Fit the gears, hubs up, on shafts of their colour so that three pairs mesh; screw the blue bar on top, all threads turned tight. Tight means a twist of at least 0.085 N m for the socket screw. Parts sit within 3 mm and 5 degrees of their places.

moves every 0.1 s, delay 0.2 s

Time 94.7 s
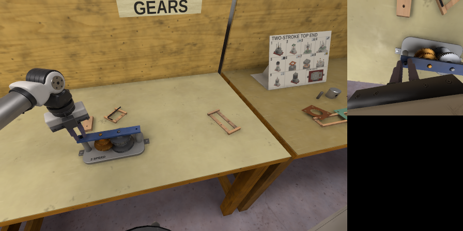C543 R414615344500600500568500573015e405558254

R500500500500442500500
R500500500500442500500
R500499500501441500500
R500500500500441500500
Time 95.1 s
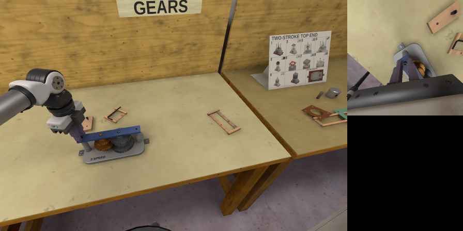C543 R414615344500600500492500600015e406553254

R500500500500441500500
R500500500500445500485
R500499499500463500500e503493500
R500499500500483500500
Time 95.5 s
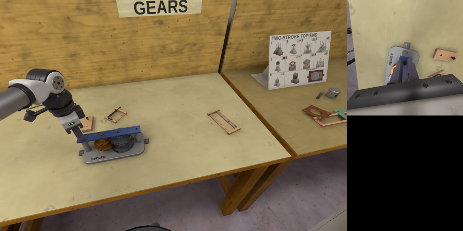C543 R414615344500600500421500561015e409546254

hold
hold
hold
hold
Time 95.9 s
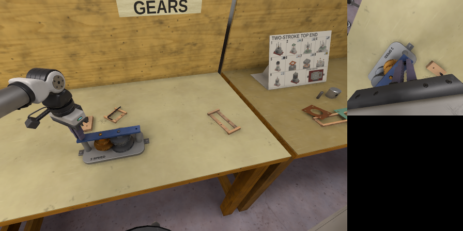C543 R414615343500600500408500540009e409546254

R499500501500523500500
R499500501500546500500
R499500501500558500500
R499500500500560500500
R500500500500560500500
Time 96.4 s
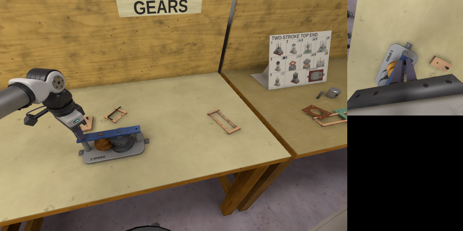C543 R414615343500600500431500573009e408549254

R500500500500560500500
R500500500500559500500
R500500500500559500500
R500500500500559500500e496515501
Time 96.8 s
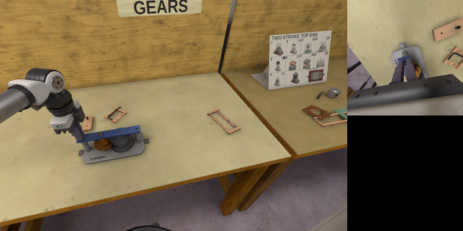C543 R414615343500600500508500600009e406555254

R500500500500558501500
R500500500500558501500
R500500500500559500500
R500500499500559500500
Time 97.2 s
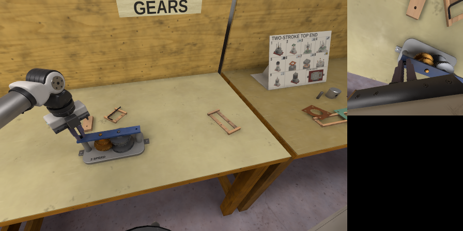C543 R414615344500600500579500561009e405560254

R499500499500559501500
R499500499500558501500
R499500499500558501500
R499500499499559501500
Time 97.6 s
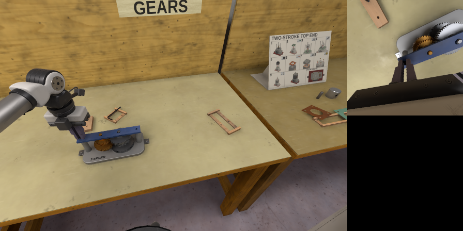C543 R414615344500600500598500483009e404564254

R499500500500559501500e499510502
R499500500500558501500
R499500500500558501500
R499500500500559501500
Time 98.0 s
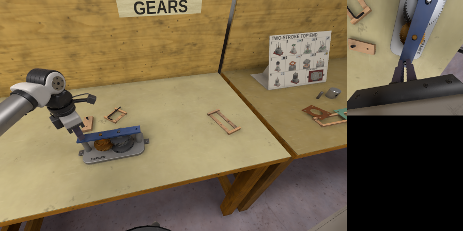C543 R414615344500600500554500416009e403567255

R498500500500559501500
R498500500500559501500
R498500500500558501500
R499500500500558501500
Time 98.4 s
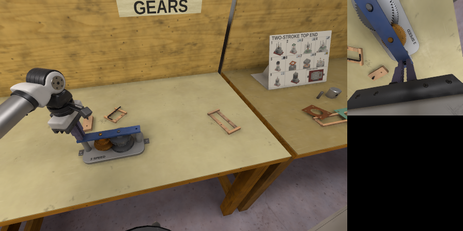C543 R414615343500600500474500403009e403569255

R499500501500558501500
R499500501500559501500
R499500501500555501510
R499500501500537501507
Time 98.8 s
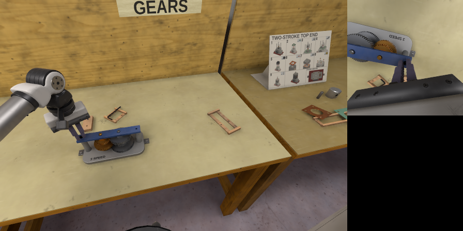C543 R414615343500600500411500454009e403571256

R499500501501518501500
hold
R500500500500501500500
hold
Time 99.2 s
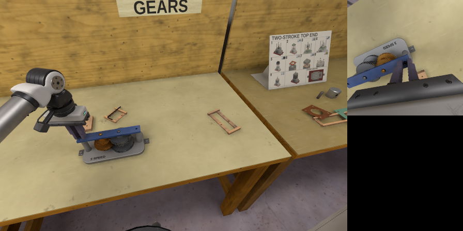C543 R414615344500600500400500497019e403572255

hold
hold
hold
R499492501500495500500
R498485504500488500500e501495505
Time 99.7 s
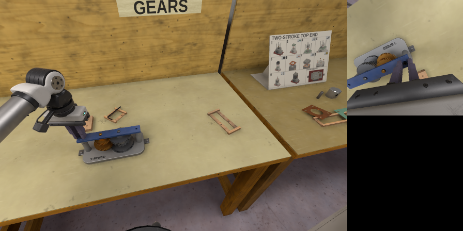C543 R414615344500600500400500497016e403572256

R495486512500475500500
R492494521500463500500
R490500526500456500500
R489504528500453500500
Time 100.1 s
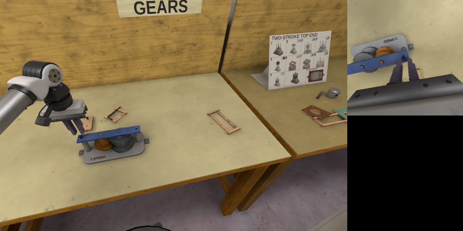C543 R412611348500600500406500466016e404569260

R489506529500452500500
R489507529501452500500
R489507528501452501500
R488508528500451501509
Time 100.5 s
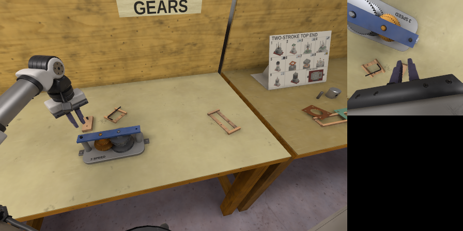C543 R407613360500600500448500415016e407568271

R488508529500451500500
R489509528501451500500
R489510527501452500500
R489511527501452500500
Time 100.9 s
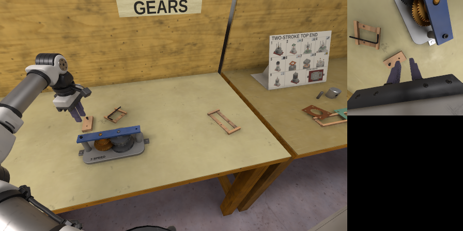C543 R403616371500600500515499401025e411568282

R490512527501453500500
R490513524500455501500
R492514519500461501500
R494513515500468501500
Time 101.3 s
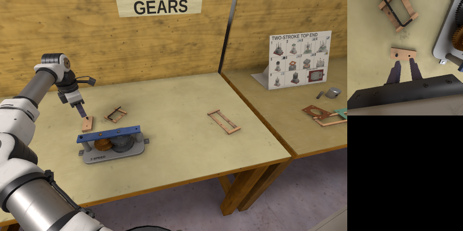C543 R398621382500600500573499431025e417570294

R496513509501477500500
R499510504501486500500
R499506500500493500500
R500502500
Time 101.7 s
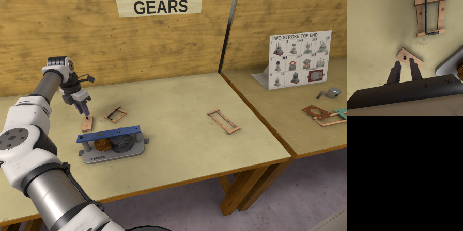C543 R396626386500600500592500461025e421572299

hold
hold
R500506500501499500500
R501512500
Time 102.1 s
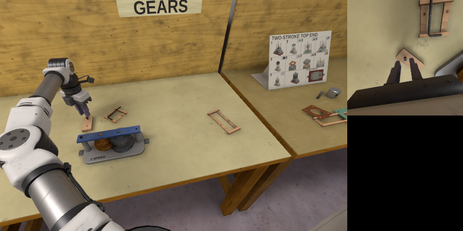C543 R396627386500600500593500463025e421573300

R501514500500499500500
R500511500
R500506500
hold
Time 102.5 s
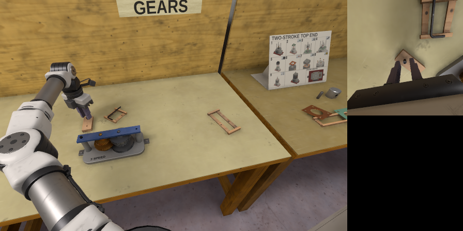C543 R397631386500600500593500464025e420575299

hold
R500500500500500500476
hold
hold
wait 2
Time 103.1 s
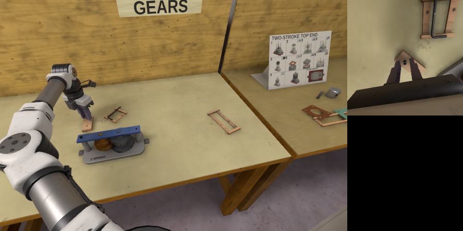C543 R397632386500600500593500464020e420575299

hold
hold
hold
R500489500500498500500
R502477499500494500500
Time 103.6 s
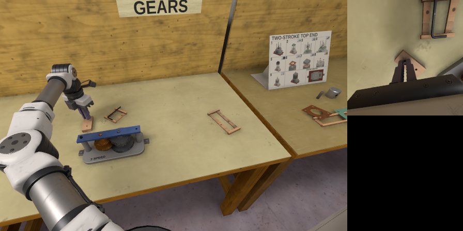C543 R397632386500600500593500464008e420575299

R512467495500479500500
R525466488500464500500
R537470483500454500500e486488475
R544477478500451499500e486489476
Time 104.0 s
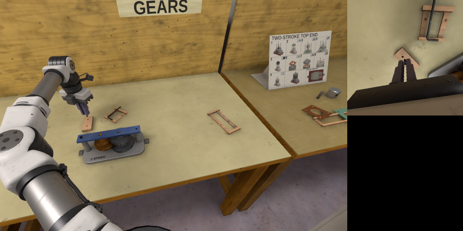C543 R402621384500600500600500491008e418569296

R548483477500449499500e488490477
R550486476500449499500
R551488476500449499500
R551489475500449499500
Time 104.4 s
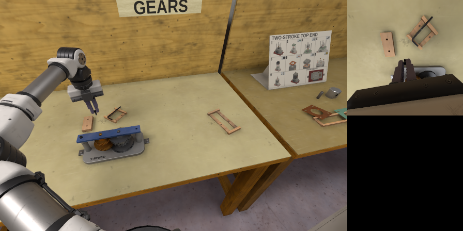C543 R420613375499600500582500558008e413565286

R551490475500449499500
R551491476500449498500
R550492476500450498500
R549492477500452499500
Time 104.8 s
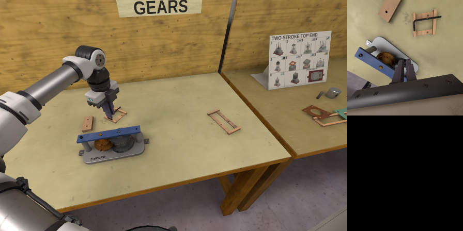C543 R441609365499600501523500597008e412559280

R543495480499458499500
R536498484499465499500
R524503489500475499500
R515505493500484499500
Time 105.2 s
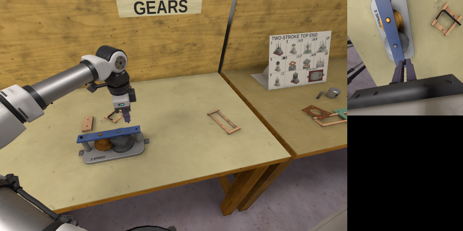C543 R458606357499600500464500593008e413552279

R507504497
hold
R500501500500500500500
hold
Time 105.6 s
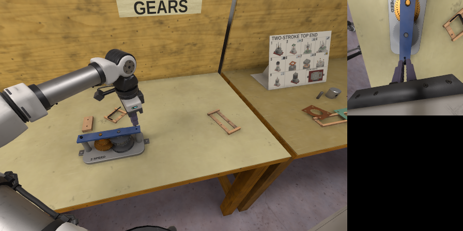C543 R462608355500600500451500587008e414551280

R500501500500499500500
R500504500500497500500
R500508500500495500500
R500508500500493500500
R500507500500493500500
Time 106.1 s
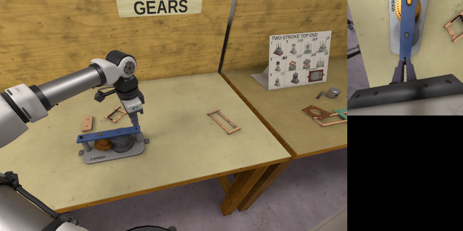C543 R462610355500600500448500585008e414551280

R500507500500493500500e499504501
R500507500500493500500e499505501
R500507500500493500500
R500506500500493500500
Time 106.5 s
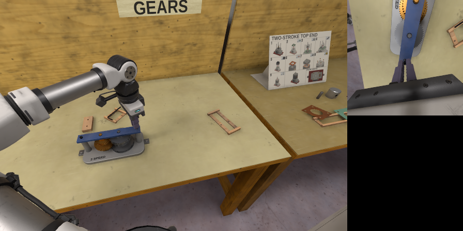C543 R462613355500600500439500579008e413552280

R501505500
R501504500500498500500
hold
hold
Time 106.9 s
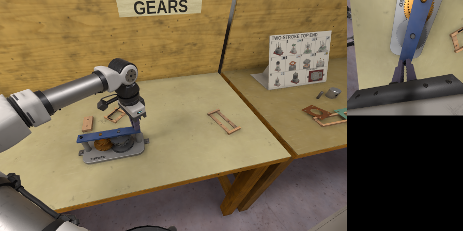C543 R463615355500600500434500575008e413553280

R500500500500523500500
R500500500500547500500
R500500500500559500500
R500500500500559500500
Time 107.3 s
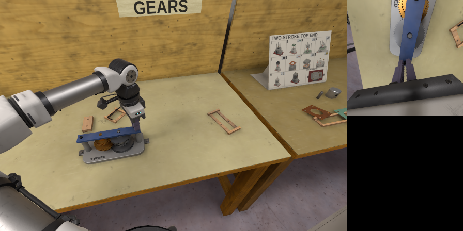C543 R462615355500600500460500592008e413555280

R500500500500559500500e497515502
R500500500500559500500
R500500500500559500500
R500500500500559500500
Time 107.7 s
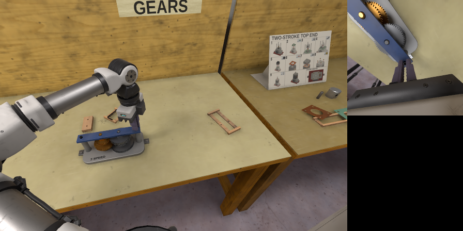C543 R462615355500600500541500591008e412560281

R500500500500559500500
R500500499500559500500e498513501
R500500499500559500500
R500500499500559501500
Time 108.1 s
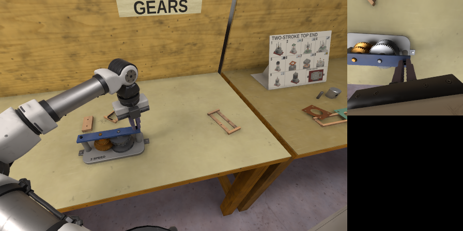C543 R462615355500600500595500530008e411565282

R500500499500559500500
R500500500500559500500
R500500500500559500500
R500500500500559500500e499511501
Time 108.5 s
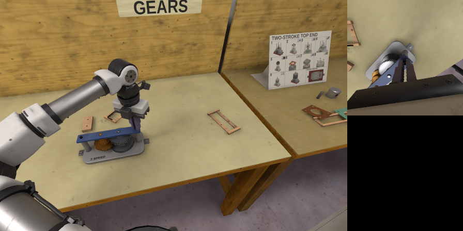C543 R463615355500600500586500450008e411569283

R500500500500559501500
R500500500500559501500e500494499
R499500500501559500500
R499500500501560500500
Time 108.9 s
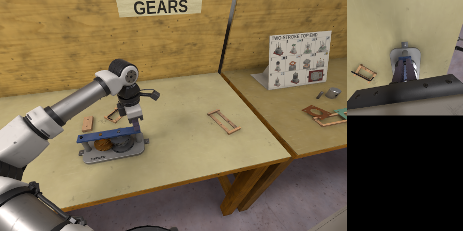C543 R463615355500600500521500402008e411571283

R499500500500560500500
R500500500500559501500
R500500500500559501500e500494499
R500500500500559500500e499489496
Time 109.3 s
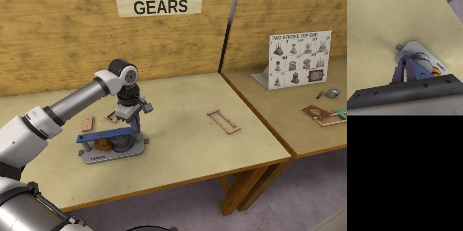C543 R463615355500600500441500419008e411572283

R499500500500559500500
R499500500500559501500
R500500500500559501500
R500500500500556500510
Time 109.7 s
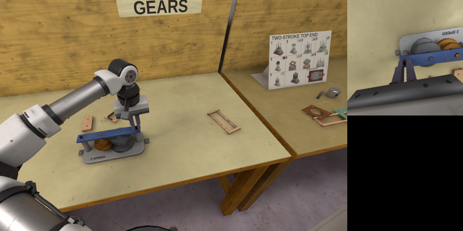C543 R462615355500600500401500490008e411570283

R500500500500540500507
R500500500501521500500
R500500500501508500500
hold
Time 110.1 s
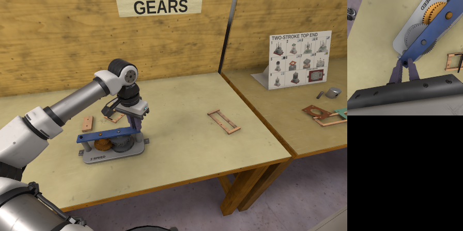C543 R462615355500600500411500546018e411572283

hold
hold
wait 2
R500500500500477500500
R500500500500453500500
